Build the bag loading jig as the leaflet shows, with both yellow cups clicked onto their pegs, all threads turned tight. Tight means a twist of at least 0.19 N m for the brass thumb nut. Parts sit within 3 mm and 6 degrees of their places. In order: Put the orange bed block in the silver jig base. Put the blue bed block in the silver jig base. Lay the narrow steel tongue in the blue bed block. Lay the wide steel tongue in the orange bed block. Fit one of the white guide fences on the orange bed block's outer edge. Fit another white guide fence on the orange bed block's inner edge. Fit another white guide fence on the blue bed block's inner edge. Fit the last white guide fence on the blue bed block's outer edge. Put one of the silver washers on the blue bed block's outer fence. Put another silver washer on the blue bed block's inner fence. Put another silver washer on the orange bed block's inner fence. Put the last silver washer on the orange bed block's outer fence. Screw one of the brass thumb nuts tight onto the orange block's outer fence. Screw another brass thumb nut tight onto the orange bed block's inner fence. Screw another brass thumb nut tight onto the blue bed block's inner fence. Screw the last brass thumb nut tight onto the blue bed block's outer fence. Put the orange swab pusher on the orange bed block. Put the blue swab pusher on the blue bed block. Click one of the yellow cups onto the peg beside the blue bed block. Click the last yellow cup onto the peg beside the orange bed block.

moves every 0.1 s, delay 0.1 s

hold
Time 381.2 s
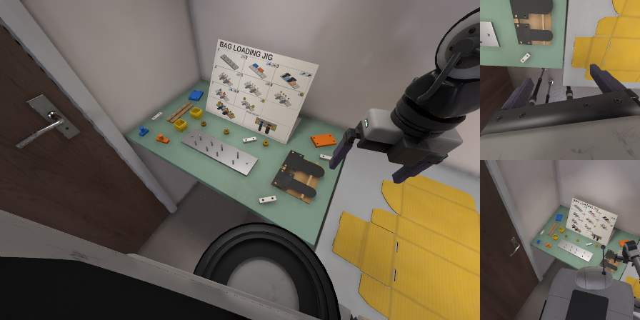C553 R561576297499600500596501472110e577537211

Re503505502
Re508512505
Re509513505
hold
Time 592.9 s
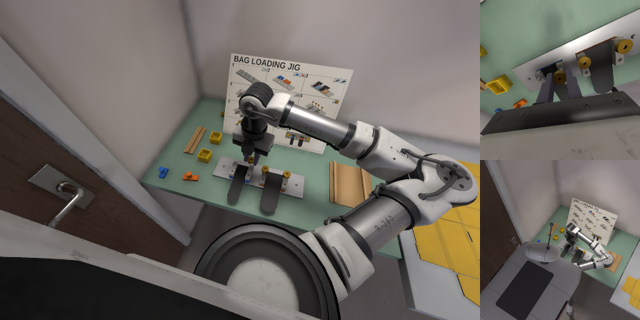C553 R508619336499600499589500454023e584570288

R501504500
hold
hold
hold
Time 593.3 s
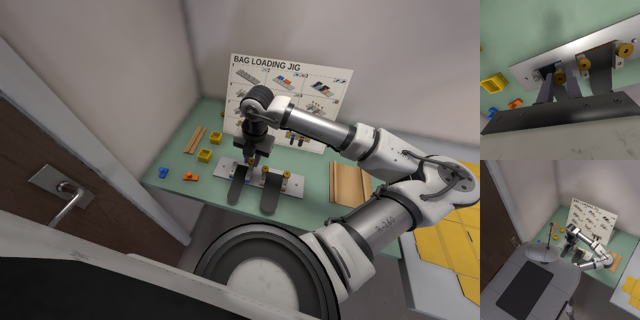C553 R508621335499600499591500458023e584570287

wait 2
R499503500
R499506500
R500508499
R500507500
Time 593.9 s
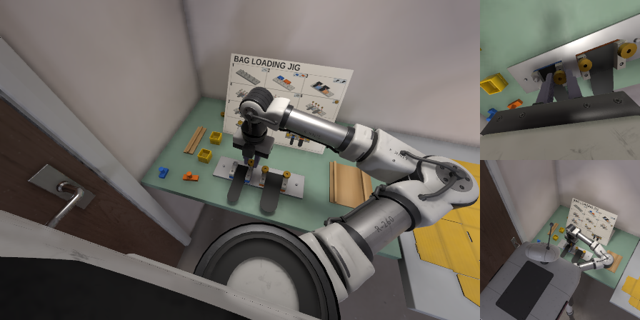C553 R508623335499600499591500458023e584571288

R500507500
R500506500
R500505500
R500504500
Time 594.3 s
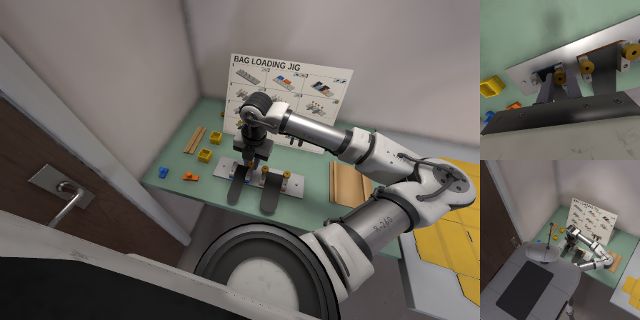C553 R508625335499600499591500458023e585572287

hold
hold
R500502500500522500500
R500502500500545500500
R500502500500558500500
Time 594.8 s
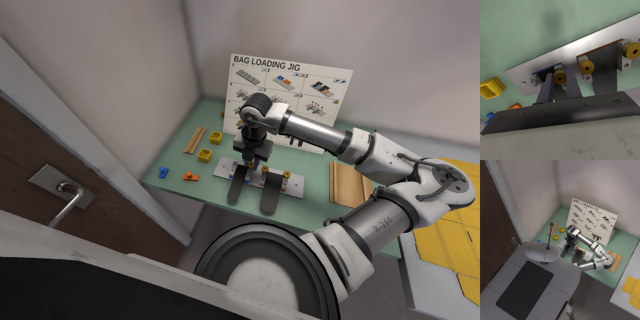C553 R508626335499600499586500450023e585572287

R500502500499559500500e501497499
R500502500499559500500
R500502500499559500500
R500502500499559500500
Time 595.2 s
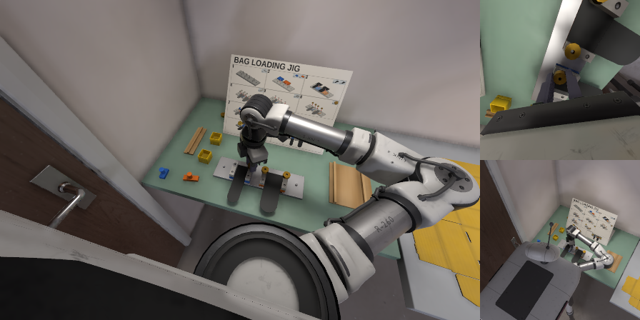C553 R508626335499600499533499406023e585571287

R500502500499559500500
R500502500499559500500e498495501
R500502500499559500500
R500502500499559500500
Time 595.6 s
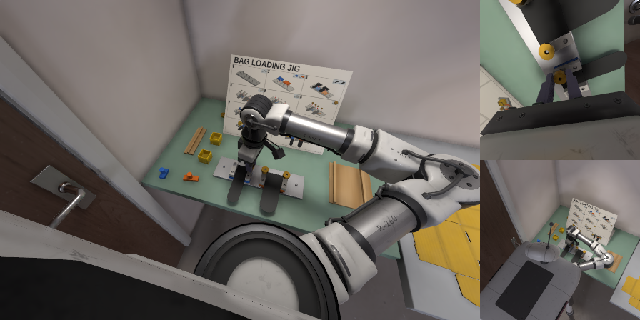C553 R508626335499600500444499417023e585568287

R500502500499559500500e499496501
R500502500499559500500
R500502500499559500500
R500502500499559500500
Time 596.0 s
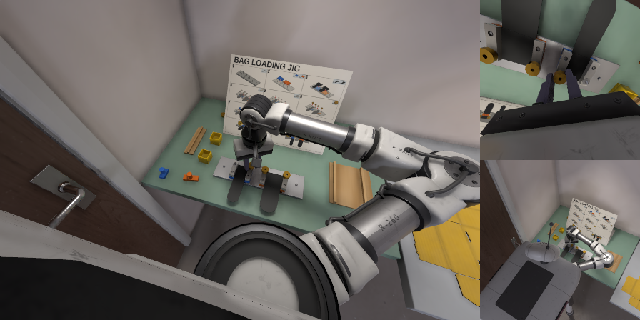C553 R508626335499600500403499474023e585566287

R500502500499559500500
R500502500499559500500
R500502500499559500500
R499502500499559500500
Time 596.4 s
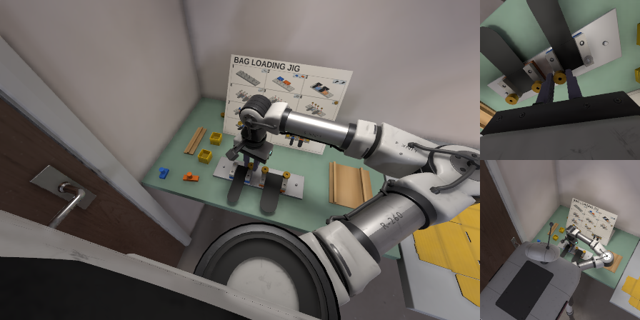C553 R508627335499600500421500562023e584562287

R499502500499559500500e499493500
R499502500499559501500
R500502500499555501500
R500502500499536500500
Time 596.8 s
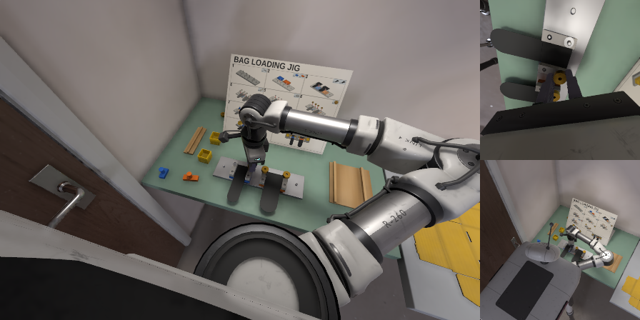C553 R508626335500600500482500598023e583558286

R499502500499515500500
hold
hold
R499502500499500500510
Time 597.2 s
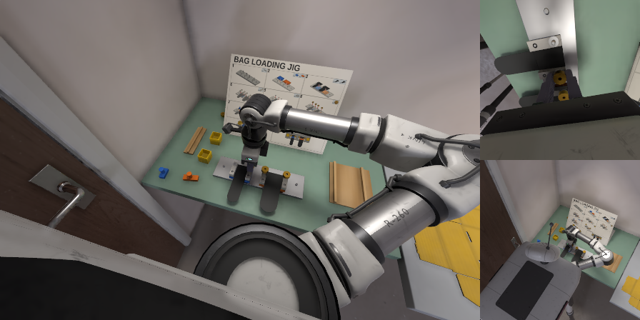C553 R508626335499600499524501597023e583556286

R499502500500500500507
hold
hold
hold
R500501500
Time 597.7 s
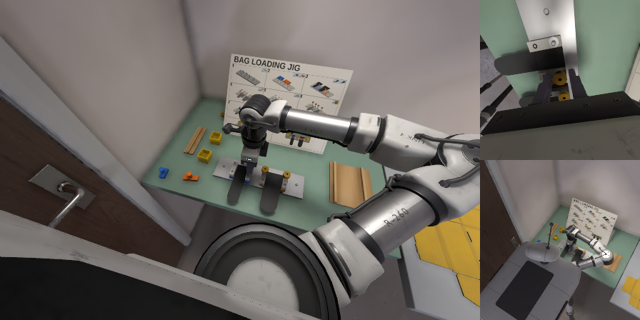C553 R508627335499600499524501597031e583556286

R500500500500496500500
R500500500500475500500
R500500500500453500500e502512501
R500500500500440501500
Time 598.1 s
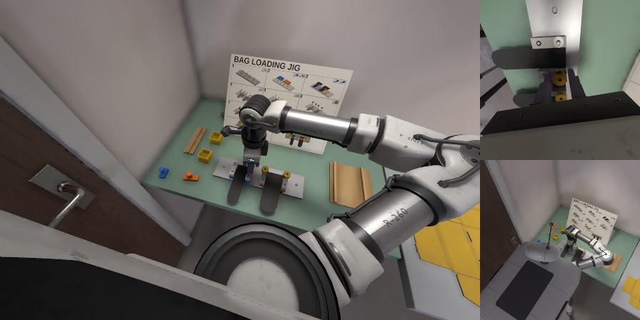C553 R508627335499600499502501600030e583556286

R500500500500438501500
R501500500500437500500
R500500500501437500500
R500500500501437500500
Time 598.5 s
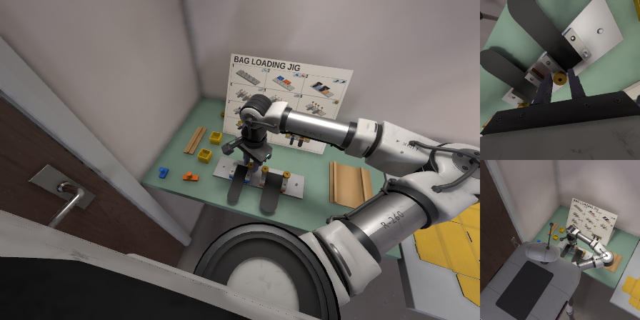C553 R508627335499600499425500566030e584561286

R500500500500437500500e502512501
R500500500500437500500
R500500501500437501500
R500500500501437500500
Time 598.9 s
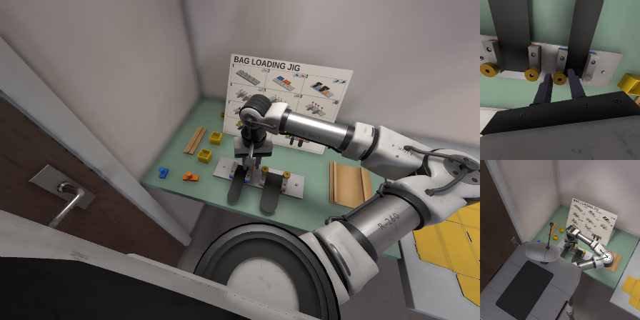C553 R508627335499600499401499483030e584565287

R500500500501437500500
R500500500500437500500
R500500500500437501500e500509500
R500500500500437501500
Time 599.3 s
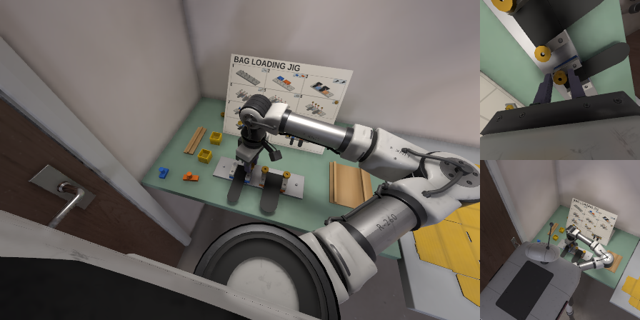C553 R508627335499600499451499413030e584568287

R500500500500437500500
R500500500501437500500
R500500500501437500500
R501500500500437500500
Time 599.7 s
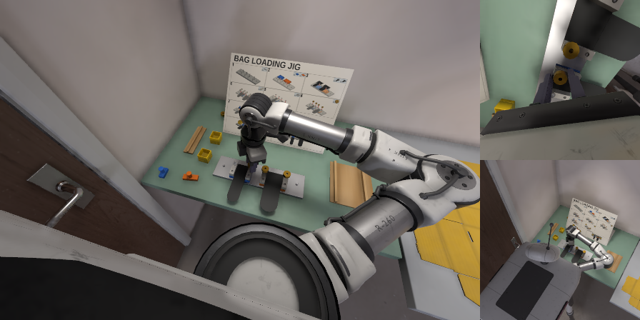C553 R508626335499600499526499403030e585570287

R500500500500437500500
R500501500500437501500
R500500500500437501500e501509500
R500500500500437500500
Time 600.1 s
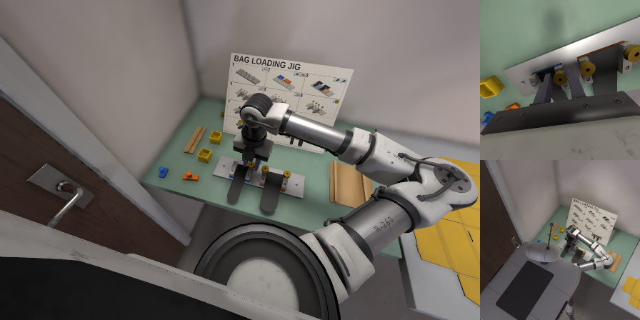C553 R508626335499600499595501469030e585572287

R500500500501437500500
R500501500501437500500
R500500500500441500500
R500500500500462500500
